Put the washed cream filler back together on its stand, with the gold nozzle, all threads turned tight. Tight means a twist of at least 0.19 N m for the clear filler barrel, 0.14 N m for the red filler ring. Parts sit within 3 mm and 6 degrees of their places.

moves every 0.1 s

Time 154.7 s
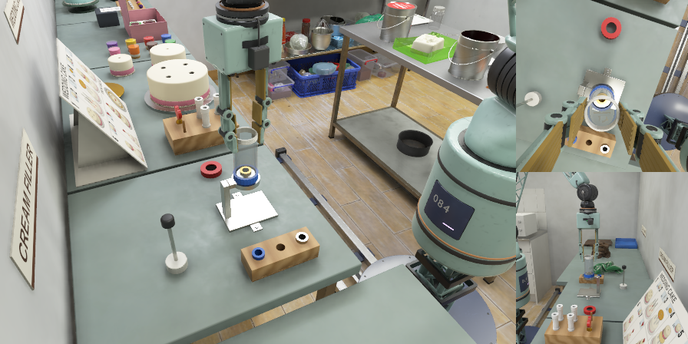C539 R492607413500600500587500549053e574438422

R501501500499541500500
R501500500500542500500
R501500500500542500500
R501501500500541500500
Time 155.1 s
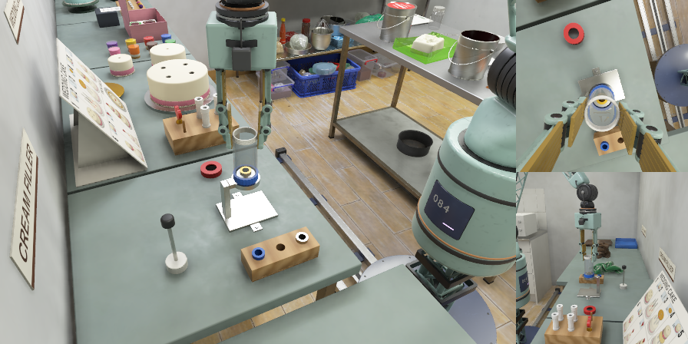C539 R492607413500600500600500491053e574438423

R501501500500541500500
R501501500500542500500
R501501500500543500500
R500500500500538500500
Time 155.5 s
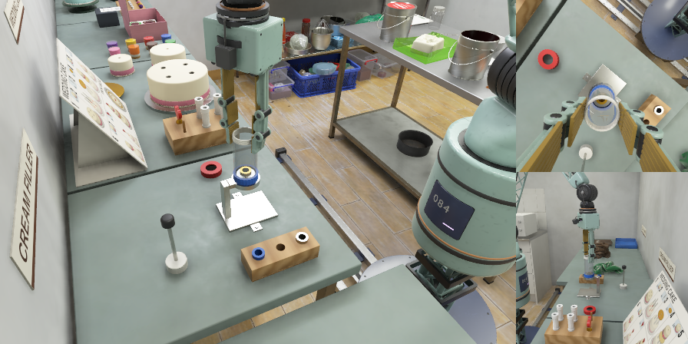C539 R492607413500600500578500437054e574438423

R501500500500523500500
hold
hold
R500500500500500500500
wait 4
R500500500500500500517
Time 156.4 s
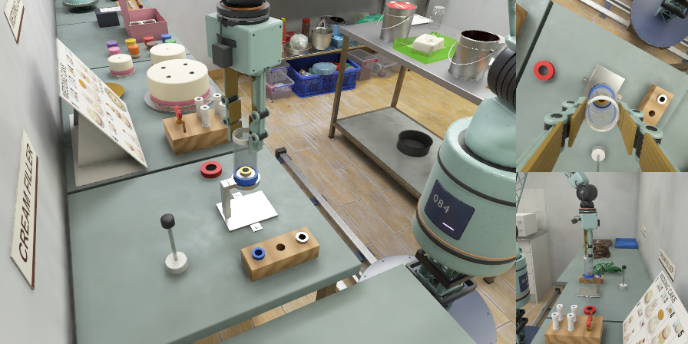C539 R492607413500600500569500428052e574438423

hold
hold
hold
hold
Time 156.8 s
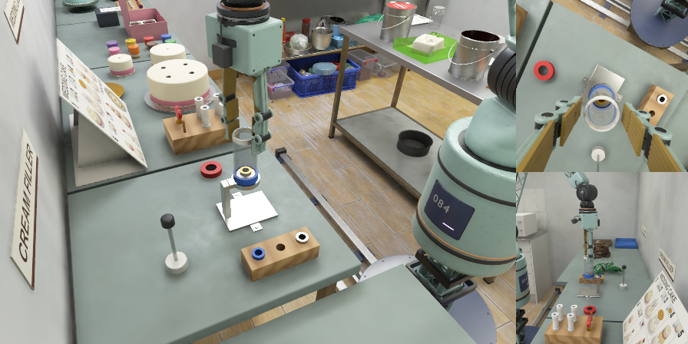C539 R492607413500600500569500428069e574438423

hold
R500498500
R500493500500499500500
R500485500500496500500
R500476499500493500500
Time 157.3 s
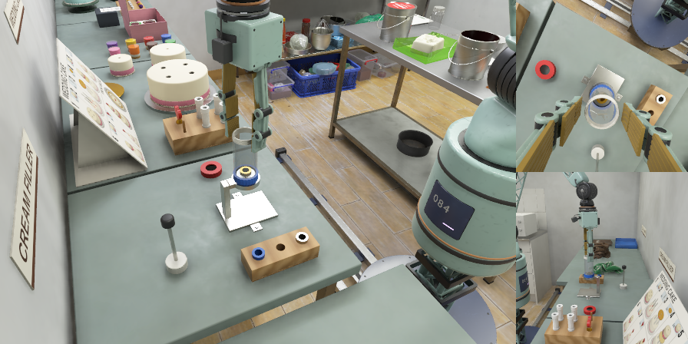C539 R492604413500600500571500429069e576437423

R498472497500491500500
R494471492500488500500
R486479485500486499500
R480490478500485499500
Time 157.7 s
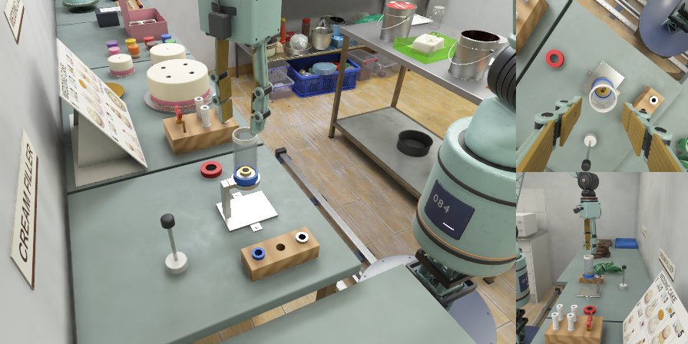C539 R490593410499600499581500442069e581435422

R474502470500485499476
R470511465500485500500
R467517462500485500500
R467519462500485501500
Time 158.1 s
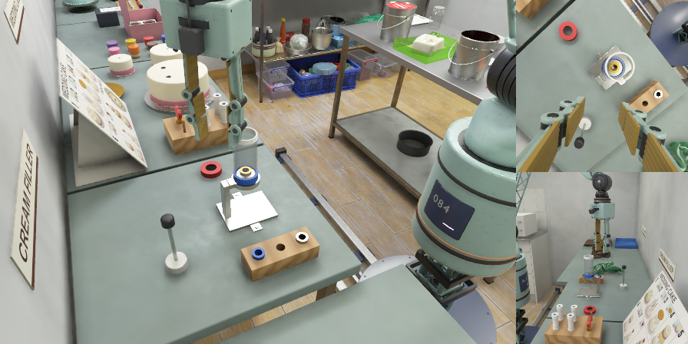C539 R478596396501600501592499461052e570441415

R467520462499485501500
R468521463499485501500
R470525466499485501500
R473528469498486502500
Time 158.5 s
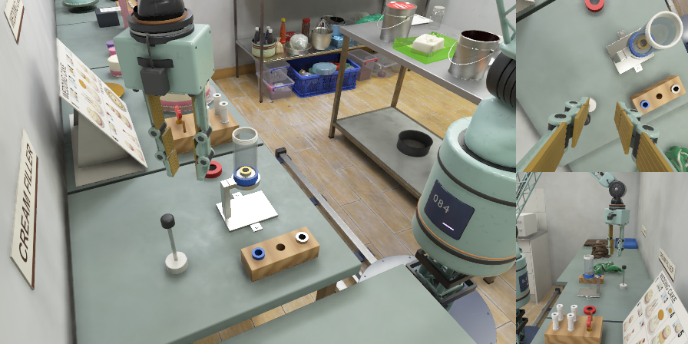C539 R465605381502600501598498482045e556451406

R477528474498488502500
R482526480498490502500
R488521485499493502500
R493515492499496502500
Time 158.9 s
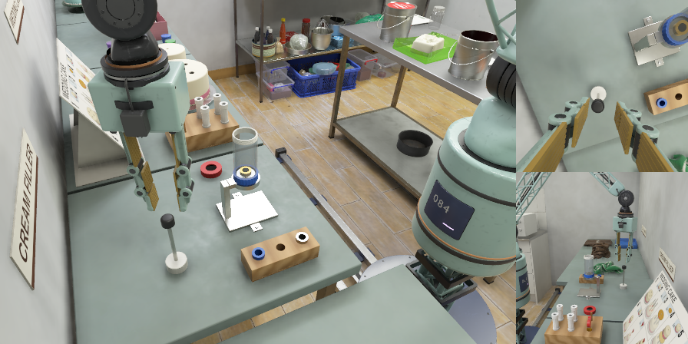C539 R457615372502600501600498497045e546460400

R497508496499498502500
hold
R500500500
hold
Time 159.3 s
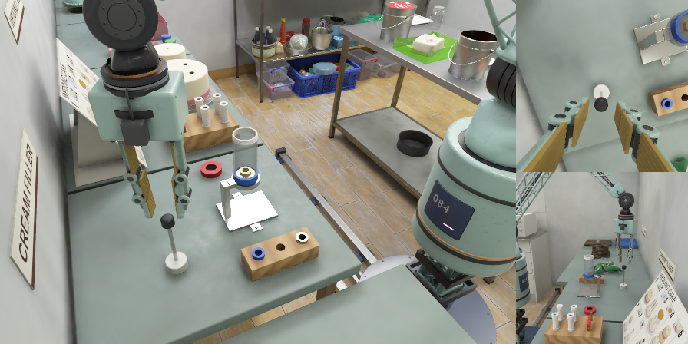C539 R456617371500600500600500499045e545461399

hold
R500505500
R500510500
R499517500
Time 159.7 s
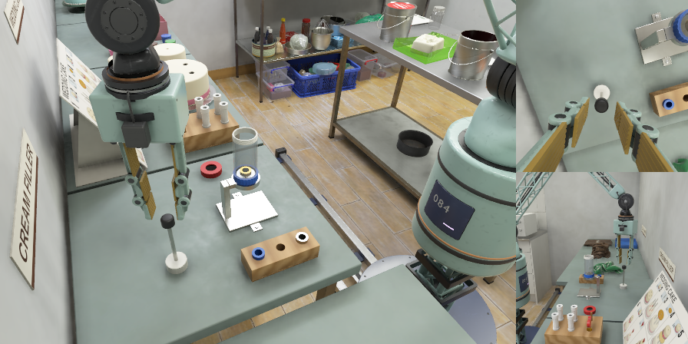C539 R456619371500600500600500499045e545461399

R499519501499500500500
R499516501
R500510500
R500504499
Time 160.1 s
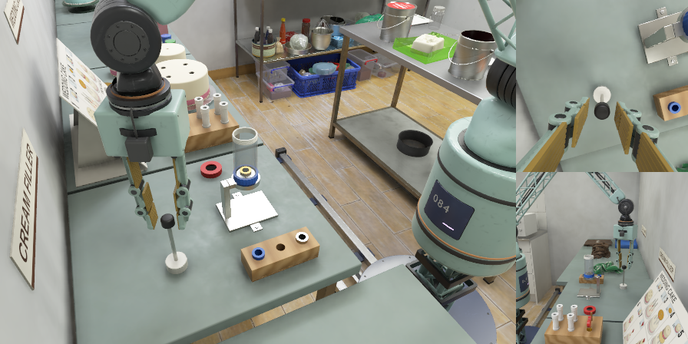C539 R456625372500600499600500499045e541464399

R500501500
hold
R500499500500500500469
hold
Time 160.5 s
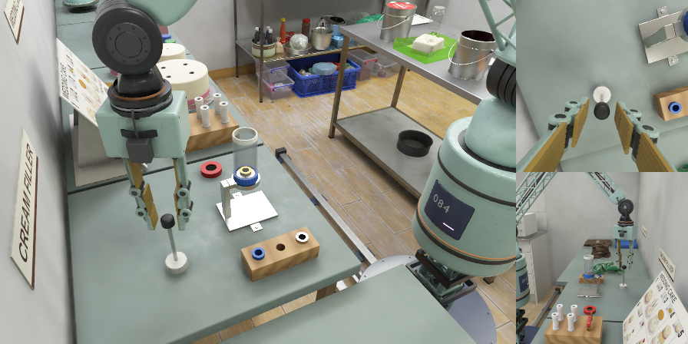C539 R456626372500600499600500499045e541464399

hold
hold
hold
hold
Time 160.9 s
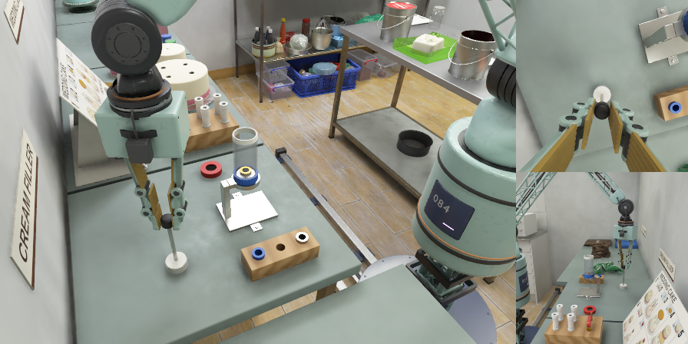C539 R456626372500600499600500499024e541464399

hold
hold
R500496500500499500500
R501490501500498500500
R504480504500495500500
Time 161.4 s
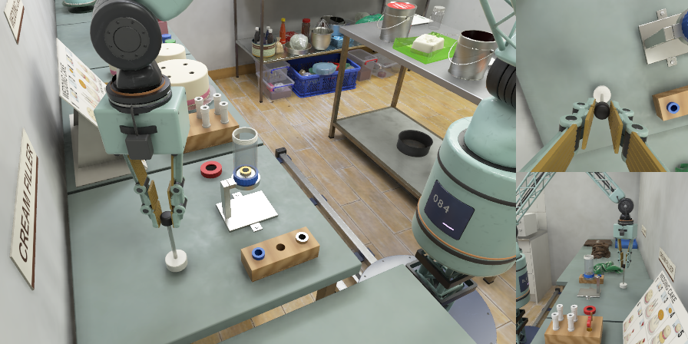C539 R456623372500600499600500501024e542463399

R507472508500492500500
R511463513500488500500
R514458517500485500500
R518455520501483499500
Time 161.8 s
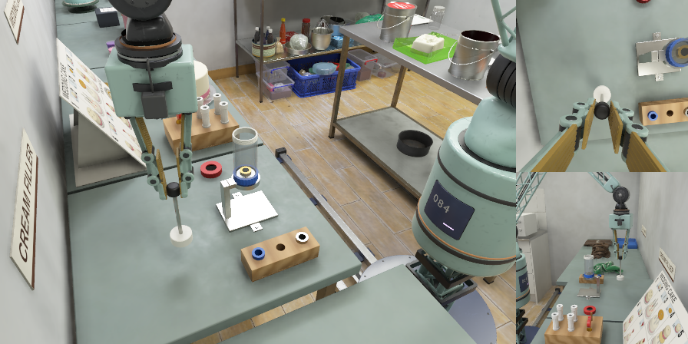C539 R461608378499600499598502519024e552455404

R520455522501482499500
R520454523501482498500
R520455523501482498500
R520454523501482498500
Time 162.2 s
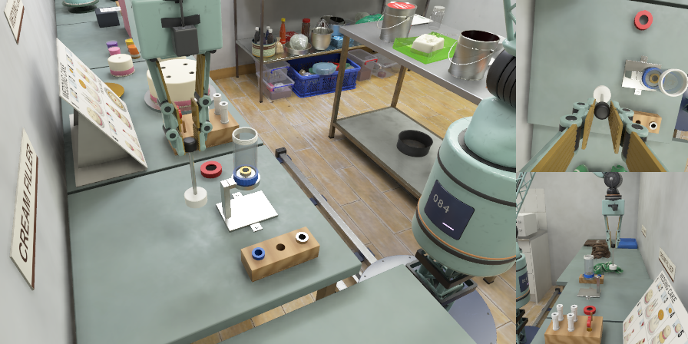C539 R469589387499600499590501545024e566444411

R521454523501482499500
R521454524501482499500
R520456523501482499500
R520459523501482498500
